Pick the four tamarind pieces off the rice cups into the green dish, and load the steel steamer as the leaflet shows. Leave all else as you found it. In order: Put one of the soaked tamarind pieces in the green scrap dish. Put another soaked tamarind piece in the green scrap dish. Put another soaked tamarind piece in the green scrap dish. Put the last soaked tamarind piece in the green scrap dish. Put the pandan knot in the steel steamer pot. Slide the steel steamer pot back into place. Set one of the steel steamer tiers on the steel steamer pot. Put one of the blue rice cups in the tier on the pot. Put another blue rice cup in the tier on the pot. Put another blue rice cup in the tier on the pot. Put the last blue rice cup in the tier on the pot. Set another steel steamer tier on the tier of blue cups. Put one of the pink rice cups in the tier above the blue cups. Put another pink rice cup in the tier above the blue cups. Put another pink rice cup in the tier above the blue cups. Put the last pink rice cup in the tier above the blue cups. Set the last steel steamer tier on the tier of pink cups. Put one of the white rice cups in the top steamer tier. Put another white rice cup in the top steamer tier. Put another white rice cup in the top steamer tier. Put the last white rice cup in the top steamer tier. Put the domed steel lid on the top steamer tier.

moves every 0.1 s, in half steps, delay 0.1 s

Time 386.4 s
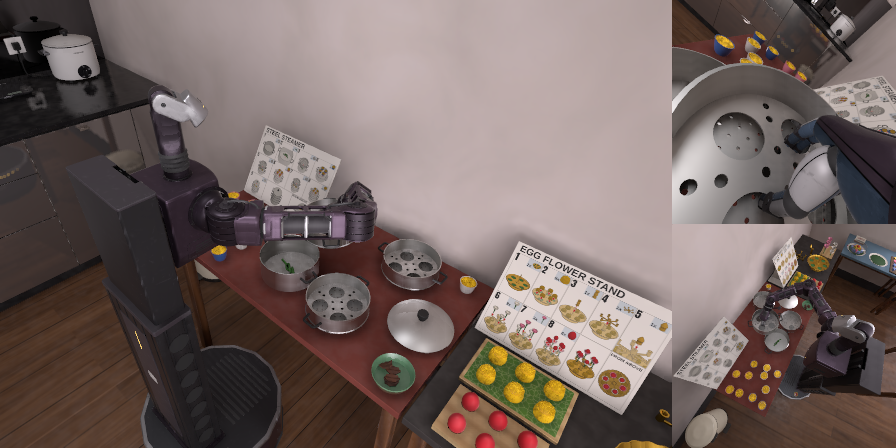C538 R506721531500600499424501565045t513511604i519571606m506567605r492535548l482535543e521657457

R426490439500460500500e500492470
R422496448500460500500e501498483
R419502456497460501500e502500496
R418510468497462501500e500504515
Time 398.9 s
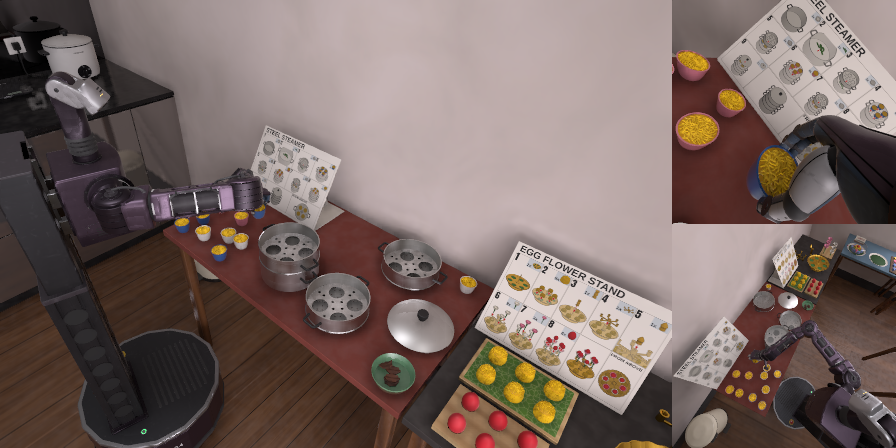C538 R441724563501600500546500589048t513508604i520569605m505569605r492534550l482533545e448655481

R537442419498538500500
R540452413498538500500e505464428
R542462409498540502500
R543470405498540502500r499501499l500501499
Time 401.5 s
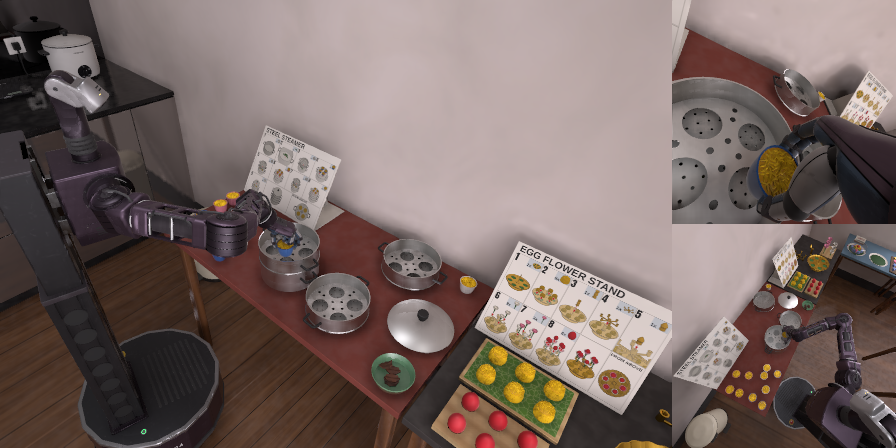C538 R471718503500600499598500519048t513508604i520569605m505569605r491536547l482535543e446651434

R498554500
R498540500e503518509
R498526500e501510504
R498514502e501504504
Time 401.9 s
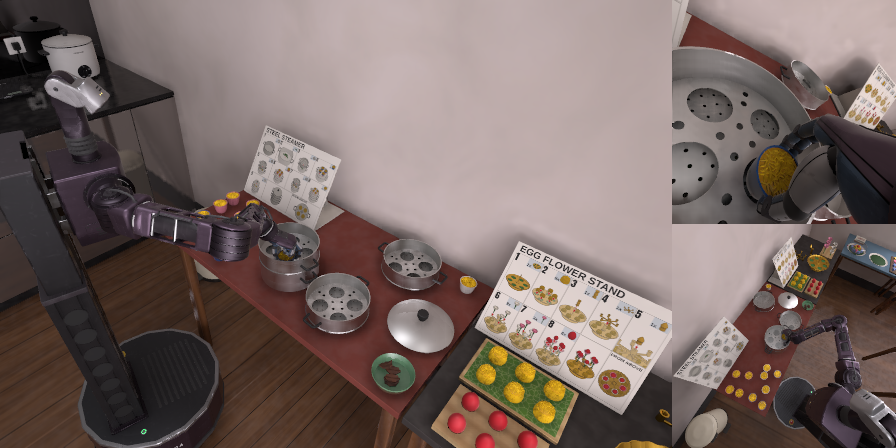C538 R472729502500600499598500519048t513508604i520569605m505569605r491536547l482535543e447656436

hold
hold
hold
R498496500t501508500i500496500m500496500
R498488500t500501500i500499500m500499500
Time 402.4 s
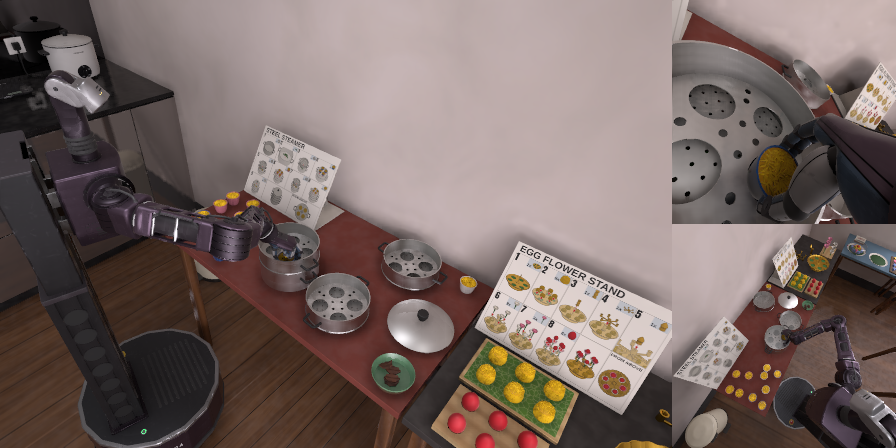C538 R472730503500600499598500519048t513508604i520569605m505569605r491536547l482535543e448657437

R498470502t500498500i500502500m500502500
R495452503t500496500i500504500m500504500
R481438507500492500500t500491500i500511500m500511500r500500501l500500501
R463432517500482500500t500485499i500515499m500514499r500499504l500499503
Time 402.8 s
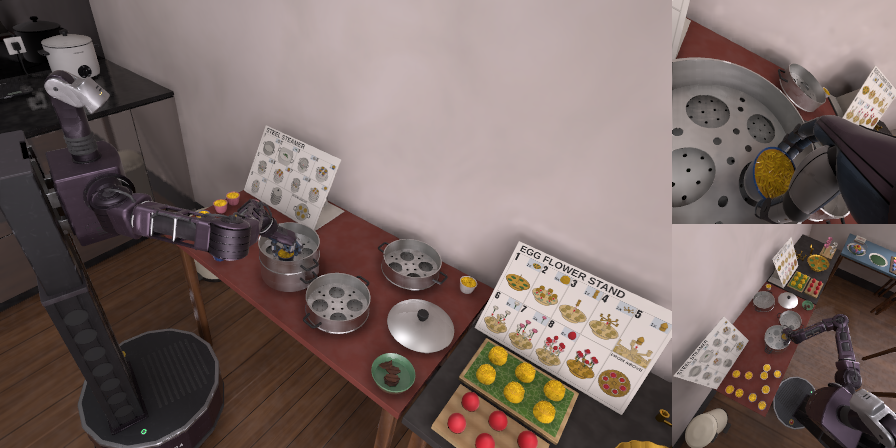C538 R471723503500600500598500520055t513505604i520573605m505572606r491536547l482535543e447655435

R437446531500474500500t500490500i500510500m500511500r500499503e498474498
R415468540500468500500t500496500r500499505l501499504e504480515
R402486546500464500500m500501500r500499504l500500503e508490529
R400496547500464500500r500499504e512498542
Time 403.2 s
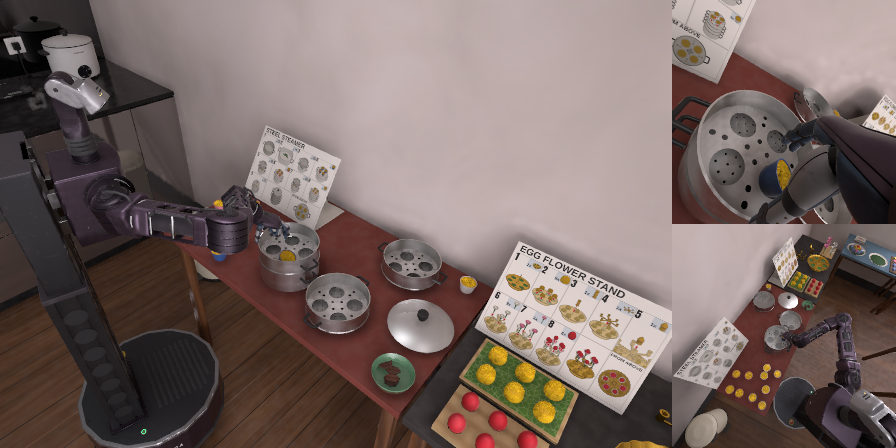C538 R457714509501600500592500539080t513493604i520585605m506585606r491534552l482533547e447650435

R402506546500464500500r500500502l500500501e515500549
R400512547500464502500e517494563
R402522546500464502500l501500501e512494579
R404528544500464502500e507508584
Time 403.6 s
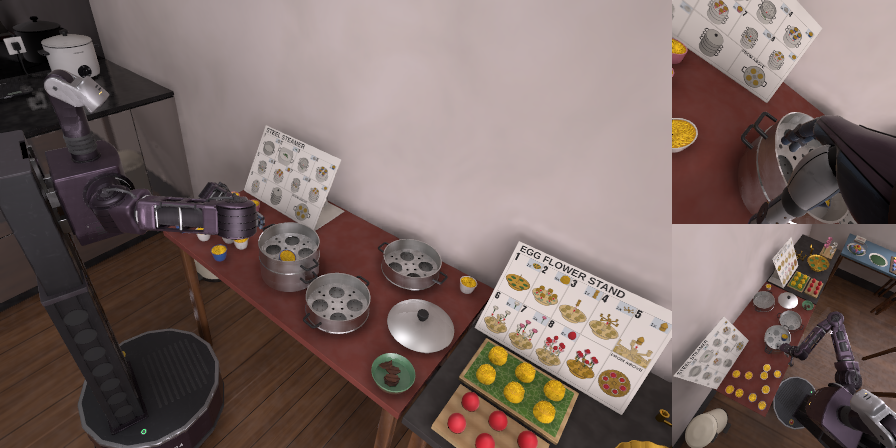C538 R436715518501600500579500562078t513494604i520585605m506584605r491534555l482534549e450649446

R408536543500464500500l500500501e508526578
R411544541500464500500l500499501e501542583
R420554536500466502500
R433562530500468502500
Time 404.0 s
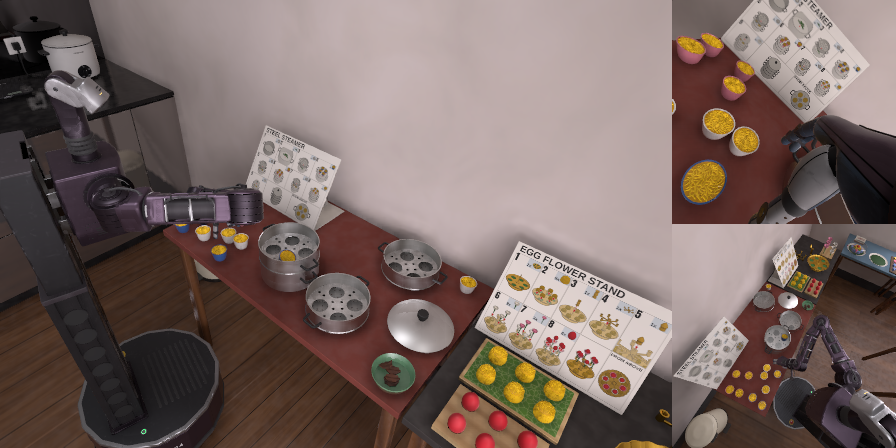C538 R417724527501600500560500580078t513494604i520585605m506584605r491534555l482533550e451653465

R455562519500472500500
R472554512500478500500
R487532504502488500500
hold
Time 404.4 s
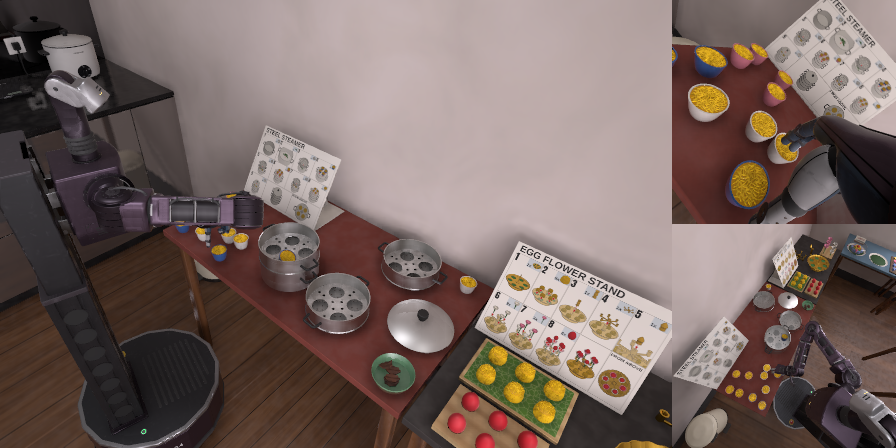C538 R409735531501600499546500589078t513494604i520585605m506584605r491534555l482533550e449664473

R498500502500500500500
hold
hold
R498526500t500505500i500495500m500495500
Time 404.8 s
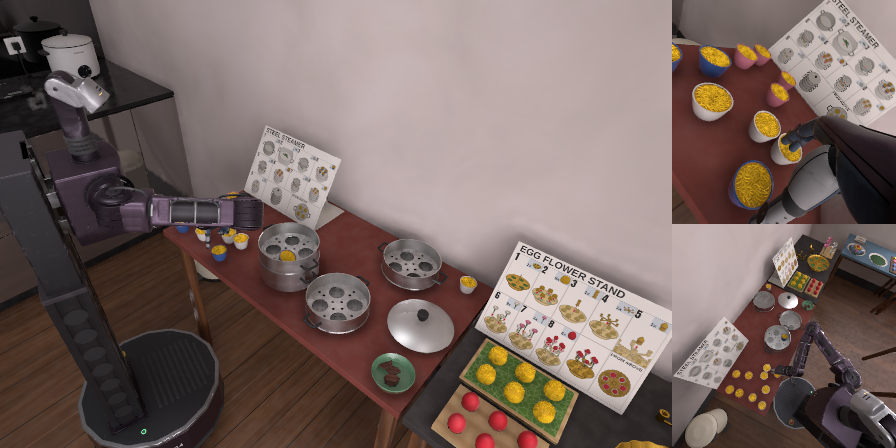C538 R409736531500600500544500590078t513494604i520585605m506584605r491534555l482533550e449666473

R498552500
R498560500t500505500i500496500m500495500
R498550502t500501500i499500500m500499500
R498538502t500506501i500497500m500497500l501500499
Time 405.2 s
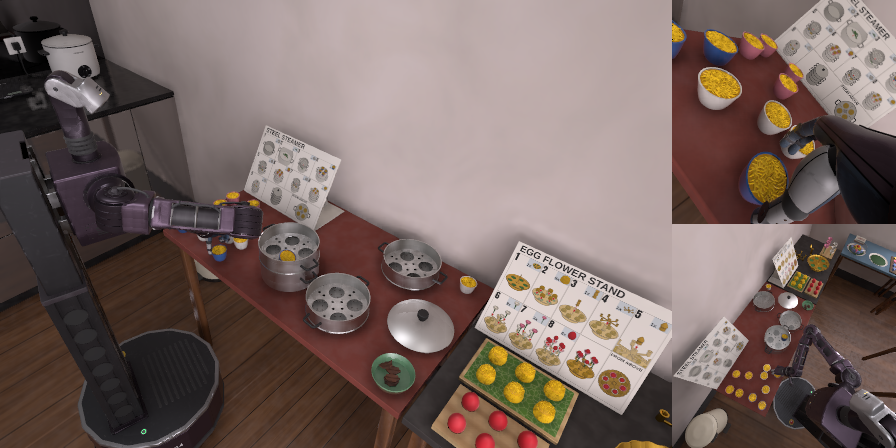C538 R409746531500600499544500590068t513499605i520580605m505579605r491534555l482533550e448672473

R498524500t499500500i500500499m500499500l501500500
R498510500t500505500i500498500m500497500
Rt500499499m500499500
Rt500503500i500496501m500497500
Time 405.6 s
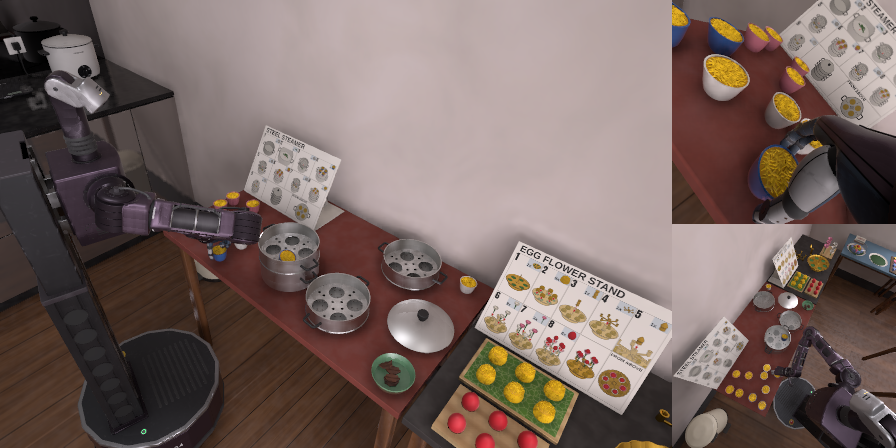C538 R409750531500600500544500590062t513503605i520578605m505577605r491534555l482533550e447677473

Rt500498500i500499500m500501500
Rt500504500i500496500m500495500
Rm500495500
Ri500496500
Rt500504500i500496500m500495500
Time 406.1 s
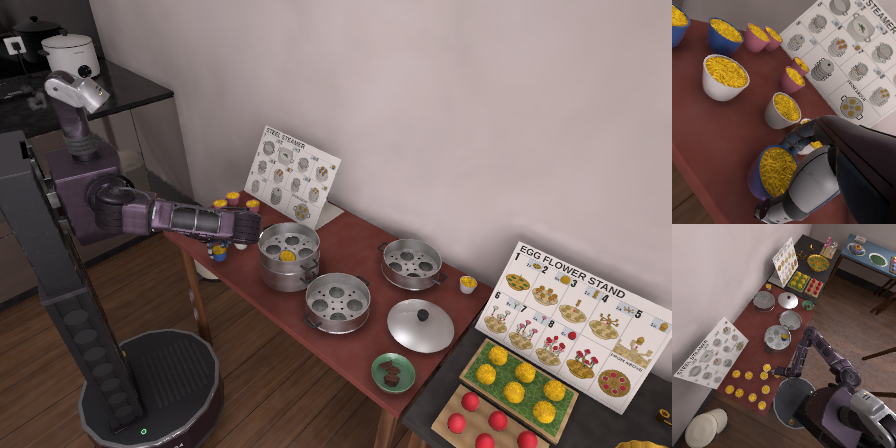C538 R409750531500600500544500590056t513505605i520574606m505573605r491534555l482533550e447677473

Rt500504500i500496500m500501500
Rt500504500i500496500m500501500
Rt500500499i501500500m500499500
Rt500506500i500497500m500495500l500500499
Rt501512500i499494500m500493499r500500498l500500498
Rt501516499i499492499m500492498
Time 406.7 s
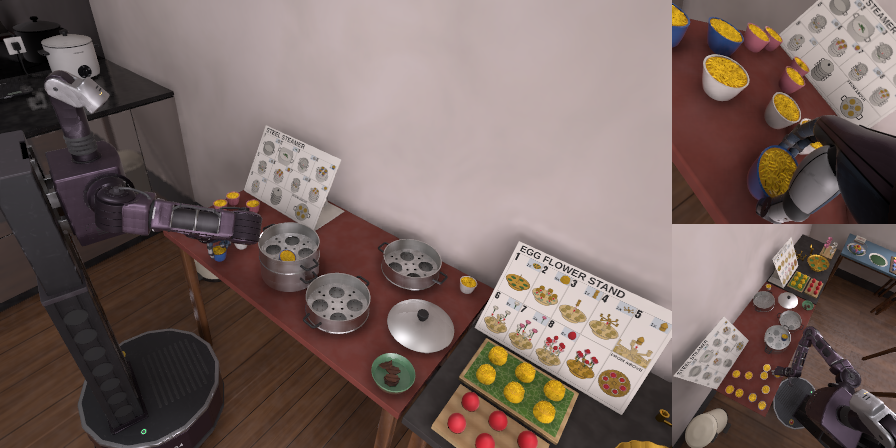C538 R409750531500600500544500590050t513508604i520570606m505570606r491534555l482533550e447677473

R500496502r500500498l501500498
R500478502500502500500t501516498i499492499m500492498r500500498l501500498
R500454500500506500500m500492499r500500498e508468503
R508430499500516500500r500500498l500500498e509452505
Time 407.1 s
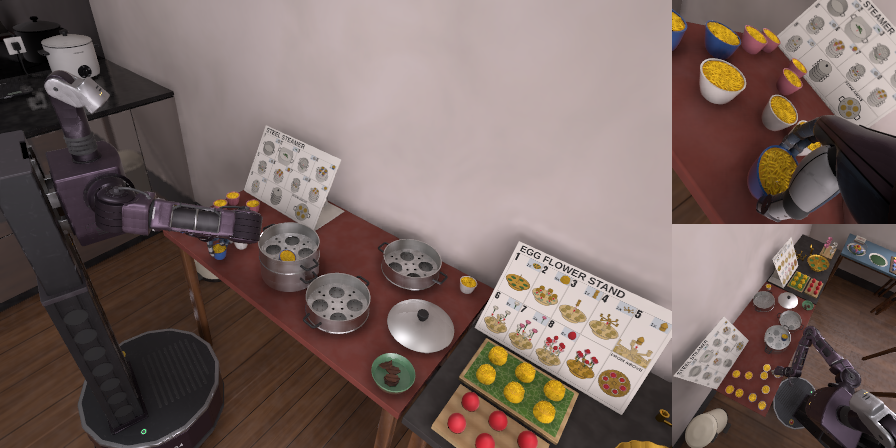C538 R409747531500600500545500589048t513509605i520569605m505570605r492534552l483533547e447676472

R520412501500528500500r500500498l500500498
R536406501500534500500e510426498
R551408500500536500500r500500498l500501498e510394502
R563416499498538500500e500378502
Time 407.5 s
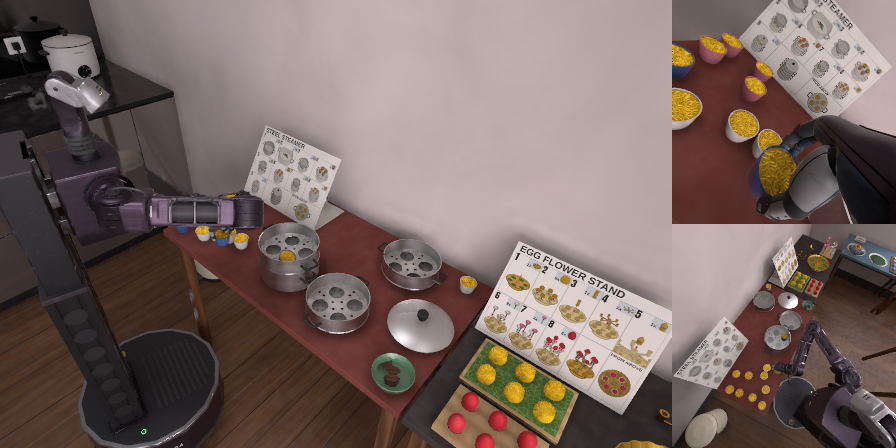C538 R415729531500600500562500579048t513509605i520569605m505570605r492534550l482533545e450664472

R575424499498538500500e491372493
R585432501500538498500t500516498r500501499l500501499e487392480
R593440500500538498500e489426468
R597454499500540500500e493460465
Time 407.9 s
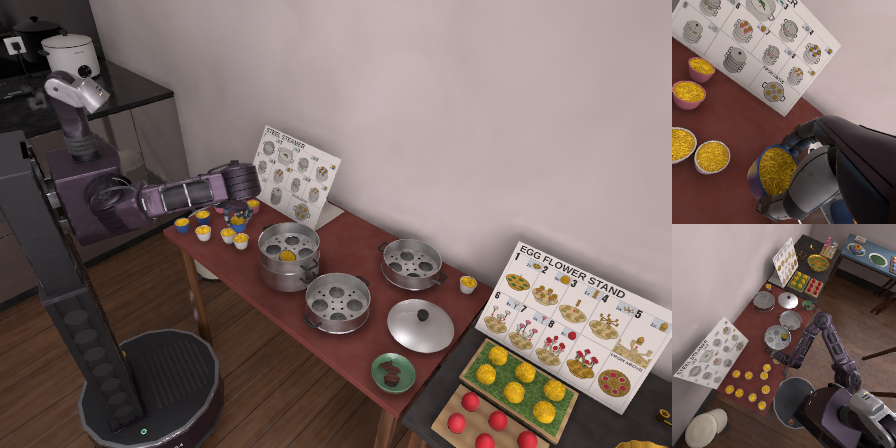C538 R431714531500600500581500559048t513509605i520569605m505570605r492534548l482534543e449639470

R601464499500538500500e497478469
R601476499498536498500r500501499e499490480
R604484498498538498500e499496492
R599494499500536498500
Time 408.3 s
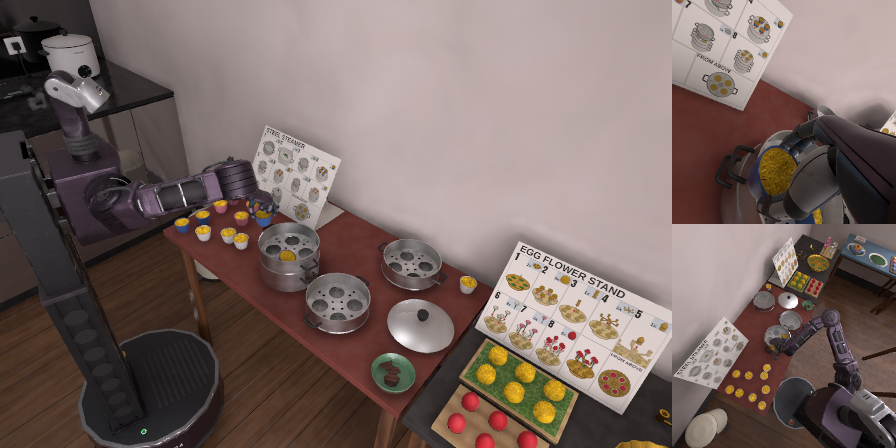C538 R453708530500600500594500534048t513509605i520569605m505570605r492535548l482535543e448634464

R593504498500534498500
R575516497500528498500
R555522498500522498500
R526516500500512498500
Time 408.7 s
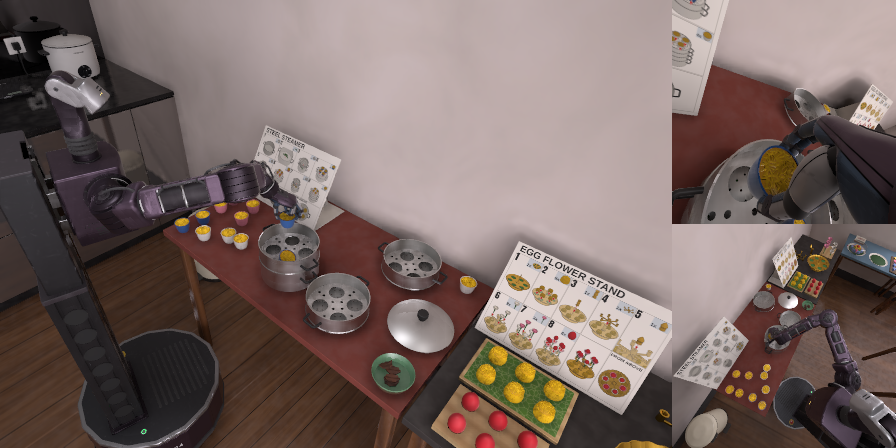C538 R472710530499600500599501512048t513509605i520569605m505570605r492535547l482535543e449636465

hold
hold
hold
hold
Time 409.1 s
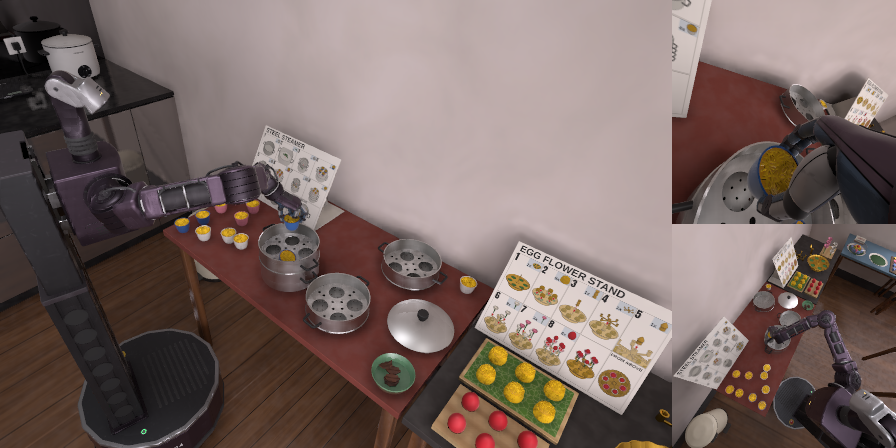C538 R474711530500600500600500508048t513509605i520569605m505570605r492535547l482535543e449638466

R498524502
R497552504e504524517
R497566504
R498562502
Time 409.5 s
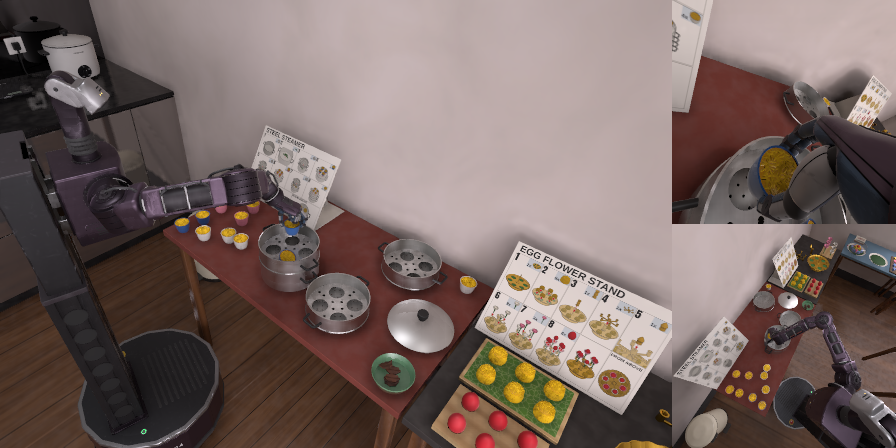C538 R474719530500600500600500508048t513509605i520569605m505570605r492535547l482535543e449641468

R496552499
R496538499
R496526499
R498514500
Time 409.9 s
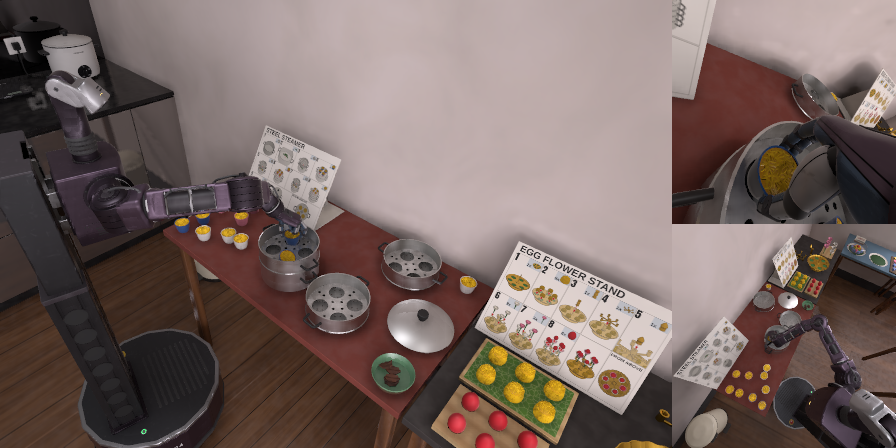C538 R474729530500600500600500508048t513509605i520569605m505570605r492535547l482535543e450648470

R498506500
hold
hold
R498494502t500512499i500494500m500494499r500501499
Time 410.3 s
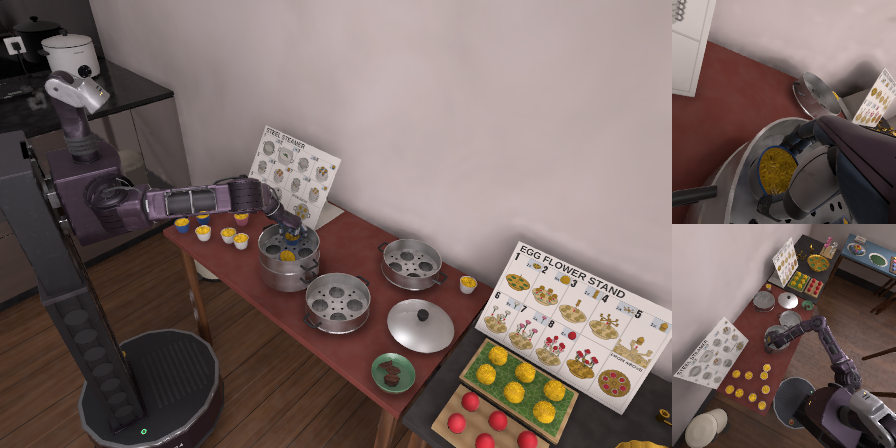C538 R474731530500600500600500508048t513509605i520569605m505570605r492535547l482535543e450650471

R498488502t500504500i500498500m500498500r500501500
R498470502t500499500i500501500m500501500r500499500
R494452501t500497500i500503500m500503500r500499500e497466493
R483438507498492500500t500495500i500505500m500505500
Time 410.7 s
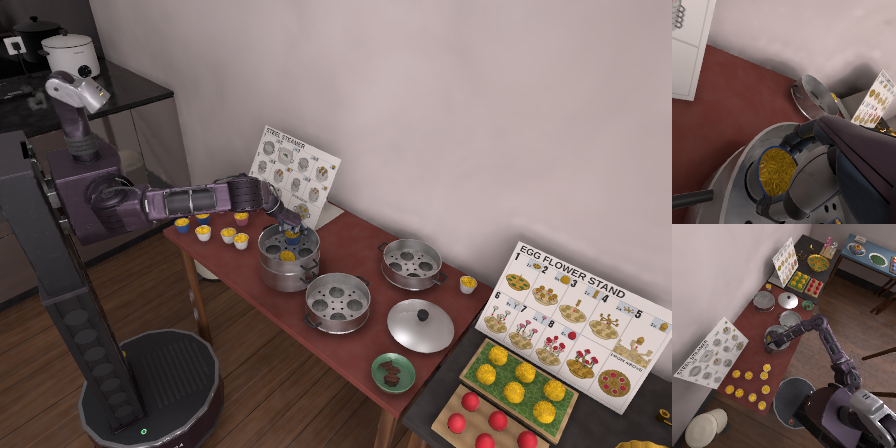C538 R474728530500600500600500508050t512508605i520570605m505570605r492536547l482535543e450648470

R465432519498484500500t500485499i499513500m500515499r500499503l500500502
R440448533500474500500t500487499i500511500l500499503
R418468546500468500500t500492500i500508500m500508500r499501504l500499504e493476521
R409486553500466500500r500500505l500499504e490482537
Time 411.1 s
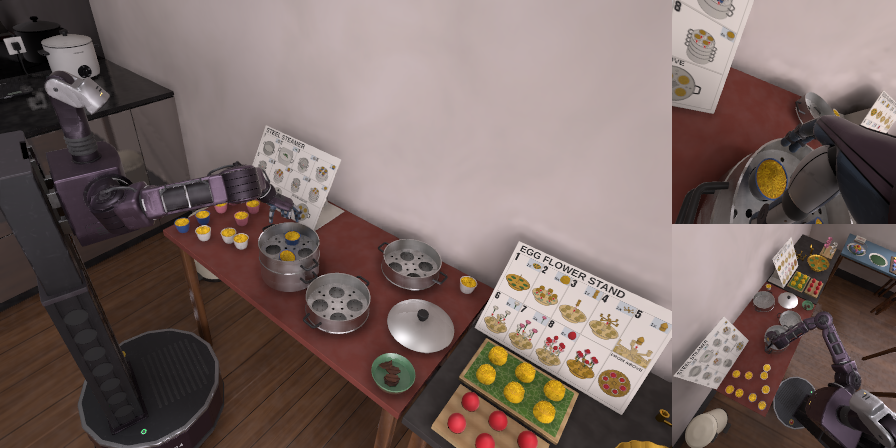C538 R465715535500600500597500522078t512494604i520583605m505585605r492534550l482534545e449640469

R407494555500464500500e489488545
R405500554500464502500t500501500r500499503
R405504554500464502500l501500501
R407510553500466500500r500500501l501499501
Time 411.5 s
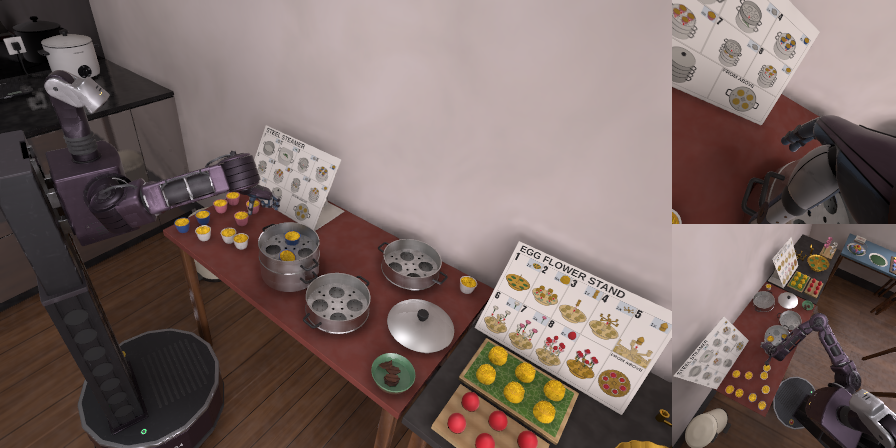C538 R445714546500600500589500546079t512494604i520585606m505585605r492534555l482533549e447637478

R407512553500466500500l500500501e481506560
R407516555500464500500l500500501e476508565
R407518553500464500500e476516561
R407522553500464500500e472518563
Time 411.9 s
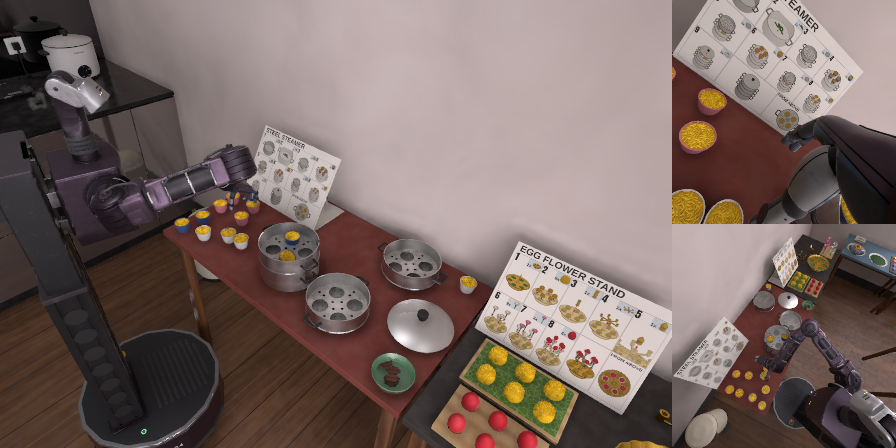C538 R426717557501600499574500568079t512494604i520585606m505585605r492534555l482533550e443639491

R409524551500466502500e475532555
R409526553500464502500e478550549
R411528551502464500500e474548549
R411534551502464500500e470552548
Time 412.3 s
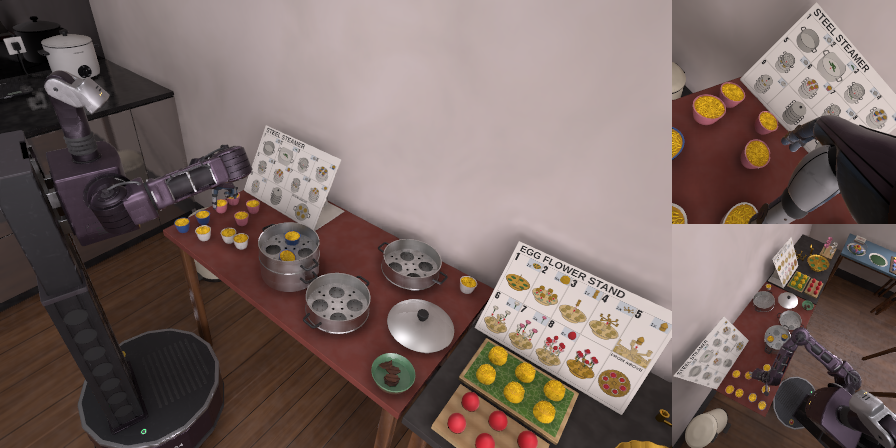C538 R407722568500600499554501584079t512494604i520585606m505585605r492534555l482533550e437646503

R414536548500466500500
R416538546500468500500e471590532
R425540543502468500500e475610516
R443542532502474502500e476594509
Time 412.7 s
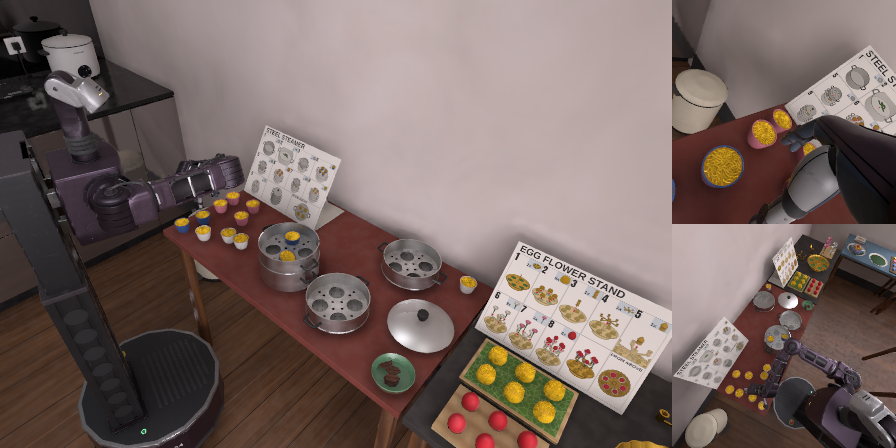C538 R389730578501600499531501595079t512494604i520585606m505585605r492534555l482533550e430659513

R458538522502480500500e477564507
R478524511500488500500e488536502
hold
R498500500
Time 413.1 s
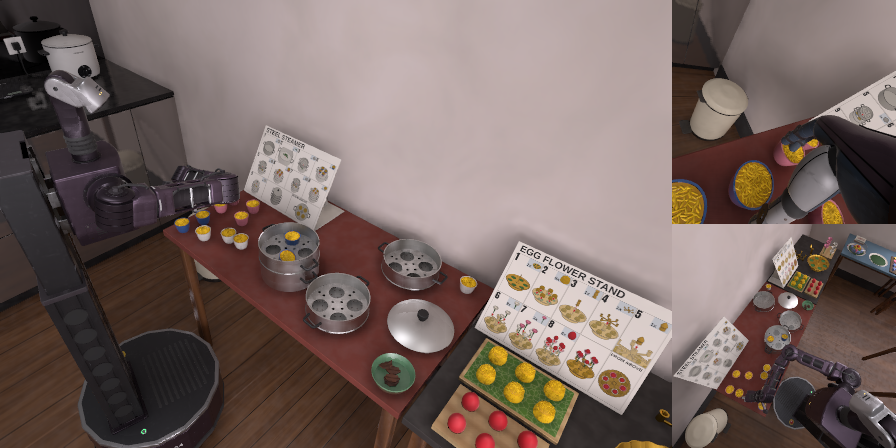C538 R382737582500600499519501598079t512494604i520585606m505585605r492534555l482533550e425673515

hold
R498504500t500506500i500496500m500495500
R498528500e496538489
R498550500t500505500i500497500m500495500e489570480
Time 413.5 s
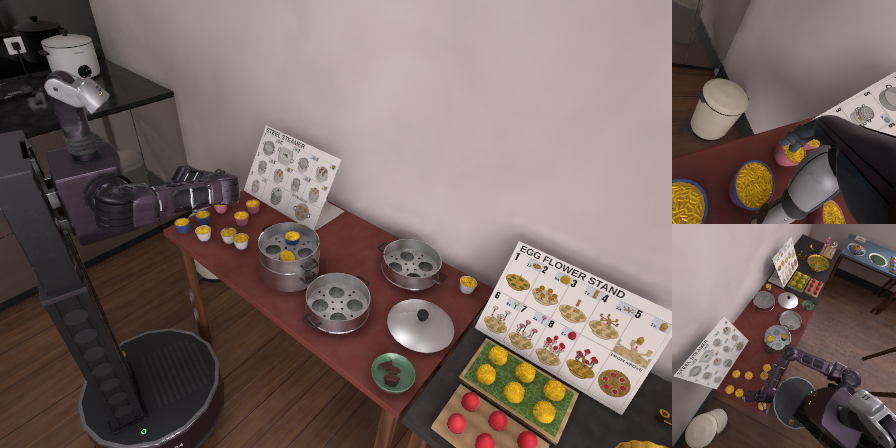C538 R382737582500600499519501598073t513497605i520582606m505582605r492534555l482533550e425674515

R500558498t500503500i500497500m500496500e485576478
R500550498t500504501i500499500m500498500e485562479
R498536500t500510501i500496500m500496500r500500498l500500498e486544484
R498524500t500502500i500501500m500499500r499500500l501500500e490530488
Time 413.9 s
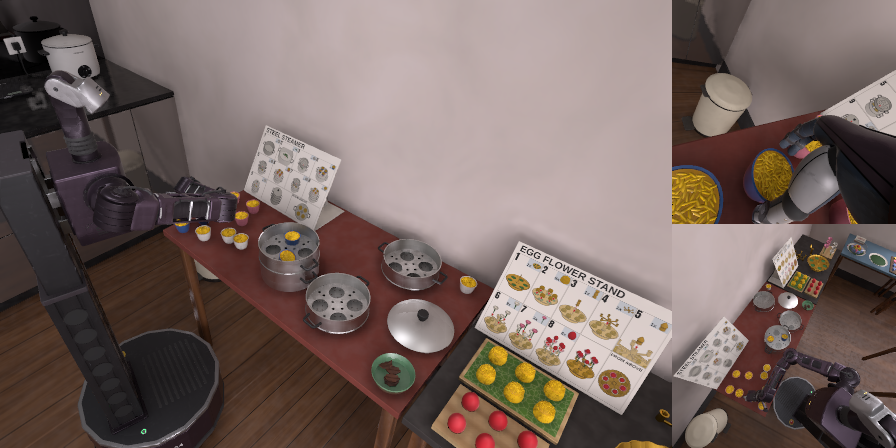C538 R382747582500600499519501598065t513501605i520579606m505578605r492534555l482533550e423688511

Rt500506500i500498500m500497500r500500499l500500499
Rt500495499i500500499m500501500r500500501l500500501
hold
hold
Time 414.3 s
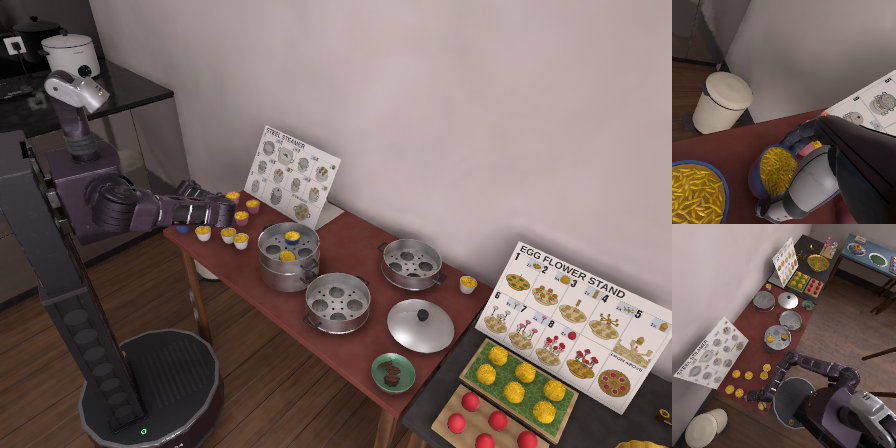C538 R382750582500600499519501598059t513505605i520577605m505576605r492534555l482533550e421692509

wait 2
R500500500t500499500
R500502500
hold
R498500498
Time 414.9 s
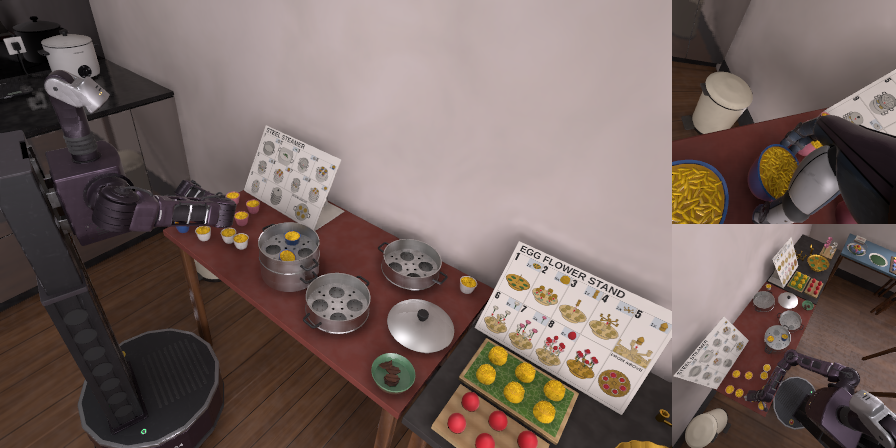C538 R382751582500600499519501598064t512501604i520578605m505577605r492534555l482533550e421692509

hold
hold
Rt500506500i500493500m500495500
hold
Rt500506500i500493500m500495500
